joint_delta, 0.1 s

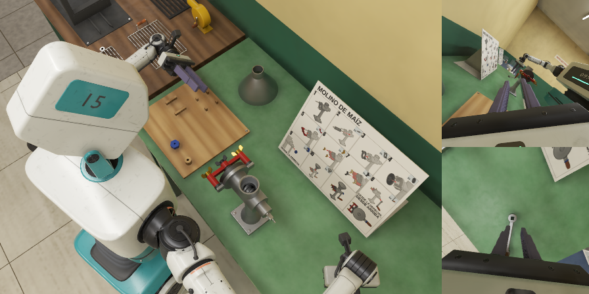R joints 75 109 -89 103 -88 75 -44, 262 -596 878, 2 -1 -100, 60 -80 2, 30. L joints 49 28 -34 52 -47 99 -44, 504 109 999, -26 -97 0, -67 18 72, 32. Torso joints 363. Base. Camera -42 -536 2096, 33 36 -88, 62 -78 -9

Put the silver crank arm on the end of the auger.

R516510468506491492506500 L500500500501500500501500 T499 B500500500
